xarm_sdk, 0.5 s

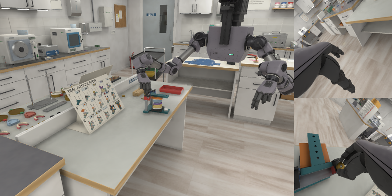R 610 -333 166, 1 1 -100, 45 90 1, 20, tips 14 28 124, 22 63 125, 5 63 126, -11 40 66, -27 38 59. L 470 360 214, 0 0 -100, -98 18 0, 96, tips 15 10 124, 26 -103 125, 5 -104 125, -11 -40 66, -27 -37 59. Base. Camera 1635 516 650, -72 -59 -37, -64 77 0
right.set_servo_cartesian([609.9, -332.6, 166.2, 179.5, 0.1, 153.6])
right.set_gripper_position(180)
right.move_thumb(14.4, 27.6, 124.3)
right.move_index(21.9, 62.8, 125.0)
right.move_middle(5.0, 63.1, 125.8)
right.move_ring(-11.3, 39.9, 66.0)
right.move_little(-27.1, 37.8, 59.4)
left.set_servo_cartesian([469.7, 360.2, 214.0, -179.8, -0.1, -100.1])
left.set_gripper_position(850)
left.move_thumb(14.8, 10.0, 123.7)
left.move_index(25.7, -103.3, 124.8)
left.move_middle(5.0, -104.0, 125.4)
left.move_ring(-11.3, -40.0, 65.7)
left.move_little(-27.0, -37.4, 59.4)
base.move(0.0, 0.0, 0.0)

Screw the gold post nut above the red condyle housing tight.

right.set_servo_cartesian([610.8, -331.1, 164.7, 179.1, -0.2, 92.1])
right.set_gripper_position(31)
right.move_thumb(16.3, 35.5, 122.8)
right.move_index(21.9, 59.4, 123.9)
right.move_middle(5.0, 58.7, 123.7)
right.move_ring(-11.4, 40.0, 60.5)
right.move_little(-27.1, 37.8, 55.1)
left.set_servo_cartesian([469.5, 360.1, 213.9, -179.8, -0.1, -100.1])
left.move_thumb(14.9, 10.2, 123.8)
left.move_index(25.8, -103.3, 124.8)
left.move_middle(5.0, -104.5, 125.4)
left.move_ring(-11.4, -40.0, 65.8)
left.move_little(-27.4, -37.8, 59.0)
base.move(0.1, 0.0, 0.0)
